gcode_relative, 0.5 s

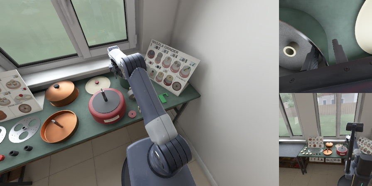R 693 143 79, 0 0 -100, 0 100 0, 33. Base. Camera 14 136 719, 59 -15 -80, -24 -97 0

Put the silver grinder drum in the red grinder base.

G91 G1 X-0.3 Y-0.2 Z-14.9
